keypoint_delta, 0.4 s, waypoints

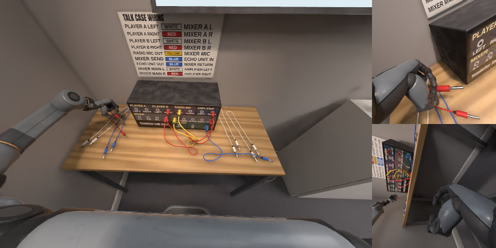R 147 703 -43, -95 -20 24, 12 49 87, 13, tips 17 26 108, 26 67 109, 6 44 75, -13 41 67. L -405 530 482, 25 97 -5, -17 -1 -99, 0, tips 16 -32 107, 24 -47 109, 6 -45 63, -13 -42 57. Base. Head 2 52. Camera 1439, 0 79 61, 100 0 0

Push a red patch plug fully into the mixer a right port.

R500500500t500499501i500500500m500500500r500500499 L514495451431508522446507516t503489495i499510492m500500500r500500500 B500500500 E499500
